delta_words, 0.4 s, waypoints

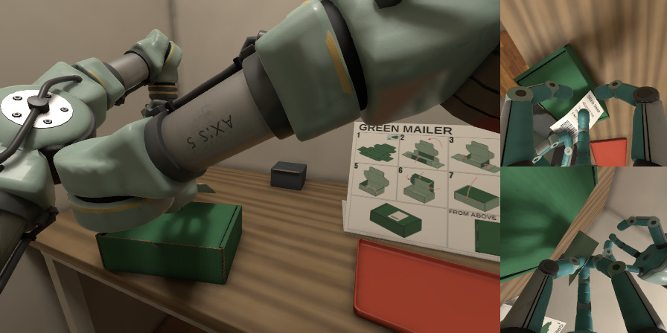R -134 157 392, -9 39 92, -4 -92 39, 0, tips 0 -5 145, 4 5 145, -6 4 145. L -190 149 491, 0 100 0, 16 0 99, 35, tips 0 26 133, 22 -12 133, -22 -13 133. Base. Head 7 17. Camera 1124, 0 30 95, 100 0 0

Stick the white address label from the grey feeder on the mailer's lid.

R left 3 down 34 near 15 open 37t500526481i470480469m531481470 L right 36 down 34 near 19 open 1t500500500i500500499m500500500 B500500500
